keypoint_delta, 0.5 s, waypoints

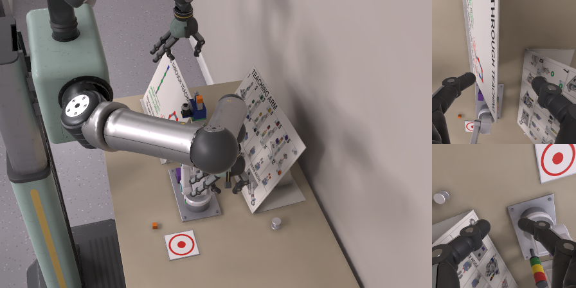R 67 1232 1046, -1 100 0, -100 -1 -3, 31, tips 0 -25 145, 23 98 133, 0 24 147, -23 101 131. L -74 1109 1529, 0 100 1, 96 0 27, 65, tips 0 42 145, 23 -102 129, 0 -41 147, -23 -102 129. Base. Camera 1432, 2 71 71, 100 -3 0

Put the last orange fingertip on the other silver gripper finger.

R500500502504500500495499499t500500499i500504496m500500500r500503497 L500501502504499501495499499t500500500i500500500m500500500r500500500 B468466500
